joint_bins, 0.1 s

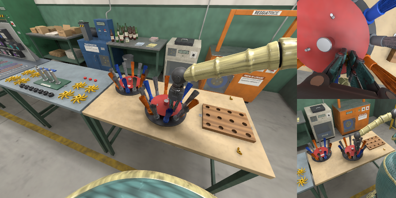R joints 123 22 54 111 113 61 82, 651 8 115, 0 0 -100, -14 -99 0, 12. Torso joints 622. Base. Camera 131 23 627, 72 21 -67, 28 -96 0

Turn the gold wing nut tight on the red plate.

128 128 128 128 128 128 128 69 128 128 128 128
